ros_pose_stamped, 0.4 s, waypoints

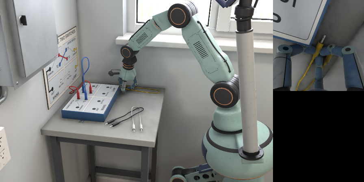R 462 -238 801, 13 -19 -97, -10 -98 18, 10, tips 0 -16 131, 8 7 131, -10 8 131. Base. Camera 167 1156 1465, 15 -89 -43, -99 -17 1
pose: {position: {x: 0.4620, y: -0.2377, z: 0.8009}, orientation: {x: 0.992, y: -0.045, z: 0.070, w: 0.092}}
gripper: {position: 0.0099}
thumb: {thumb_x: 0.0000, thumb_y: -0.0155, thumb_z: 0.1307}
index: {index_x: 0.0079, index_y: 0.0068, index_z: 0.1309}
middle: {middle_x: -0.0105, middle_y: 0.0076, middle_z: 0.1309}
base: {forward: 0.0000, left: 0.0000, turn_left: 0.000}

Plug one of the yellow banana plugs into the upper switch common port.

pose: {position: {x: 0.4620, y: -0.2377, z: 0.8009}, orientation: {x: 0.992, y: -0.045, z: 0.067, w: 0.097}}
gripper: {position: 0.0000}
thumb: {thumb_x: 0.0000, thumb_y: -0.0093, thumb_z: 0.1285}
index: {index_x: 0.0035, index_y: -0.0002, index_z: 0.1258}
middle: {middle_x: -0.0031, middle_y: 0.0006, middle_z: 0.1259}
